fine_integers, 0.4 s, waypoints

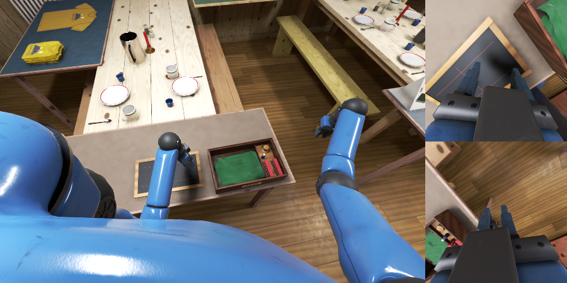R 688 -327 162, 17 1 -98, 8 -100 0, 22. L 397 244 96, 15 -8 -98, -43 -90 1, 62. Base. Camera 95 20 867, 49 15 -86, 29 -96 0
68768,-32710,16197,-31206,-1300,-2733,2164,39696,24375,9631,30076,-6714,2627,6236,0,0,0

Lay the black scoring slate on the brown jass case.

68770,-32704,16200,-31212,-1300,-2733,2164,34545,33270,8391,30727,-4915,2165,6236,3,9,-2
